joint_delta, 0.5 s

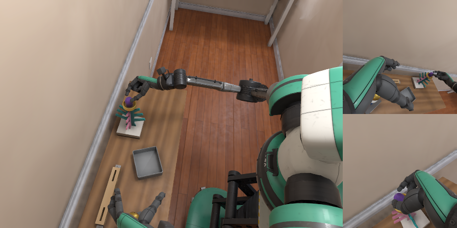R joints 27 41 -19 104 28 -50 90, 626 -229 233, 52 63 -58, 77 -64 -2, 14, tips 17 26 124, 16 65 125, 7 45 62, -10 43 56, -22 42 51. L joints 13 40 17 129 76 -76 64, 445 197 376, 10 -89 -45, -98 -17 13, 96, tips 15 12 123, 21 -106 124, 4 -106 125, -13 -107 122, -28 -104 102. Torso joints 302. Camera 367 396 1016, 7 -60 -80, -97 -24 9

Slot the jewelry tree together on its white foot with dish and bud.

R411622602589611498498523t499485500i499517500m500499509r500497508l501498506 L498499500499500501498500 T501
